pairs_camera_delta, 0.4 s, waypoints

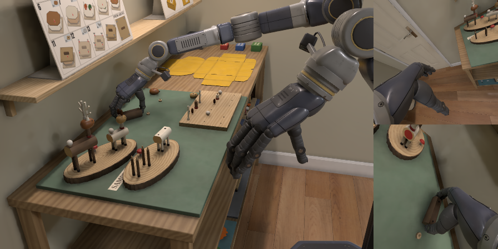R -197 -39 1267, -8 81 59, -84 26 -47, 75, tips 15 3 124, 23 93 125, 6 93 125, -10 40 63, -21 39 57. L 134 59 605, 4 89 46, 99 -9 9, 96, tips 15 12 123, 21 -106 124, 4 -106 125, -13 -107 122, -28 -104 102. Base. Camera 565, -3 -89 -45

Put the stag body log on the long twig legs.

R: position x=+6 y=-15 z=-13 rotation rx=+0.3 ry=+5.6 rz=+2.7 grip=-15 thumb thumb_x=+0 thumb_y=+18 thumb_z=+0 index index_x=-1 index_y=-10 index_z=+1 middle middle_x=+0 middle_y=-12 middle_z=+0 ring ring_x=+0 ring_y=+0 ring_z=-5 little little_x=+0 little_y=+0 little_z=-4 | L: position x=+0 y=+0 z=+0 | base forward=+0 left=+1 turn_left=+0.0
